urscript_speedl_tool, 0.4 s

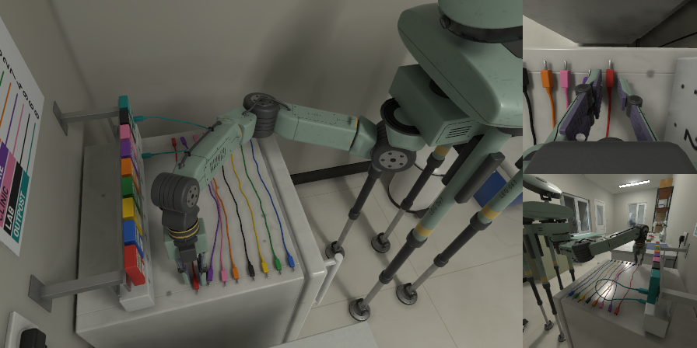R -117 790 328, 7 97 -25, -97 0 -26, 22. Base. Camera 821, 4 78 62, 100 -5 0

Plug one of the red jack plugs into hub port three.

speedl(in_tool([-0.008, -0.001, 0.012, 0.00, 0.00, -0.02]), a=5)
rq_move(255)
set_base([0.000, 0.000, 0.000])
